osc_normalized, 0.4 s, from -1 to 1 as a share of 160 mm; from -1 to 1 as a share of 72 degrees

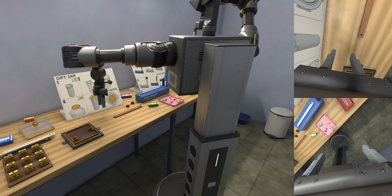R 353 -156 477, 0 0 -100, 0 -100 0, 110. L 313 549 93, 0 0 -100, -90 -44 0, 43. Base. Camera -726 507 563, 89 -23 -39, -24 -97 1

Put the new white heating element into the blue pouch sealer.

[-0.001, 0.002, 0.000, 0.000, 0.000, 0.000, -1.00, -0.332, 0.502, 0.000, -0.001, 0.001, 0.017, 0.22, 0.000, 0.000, 0.000]
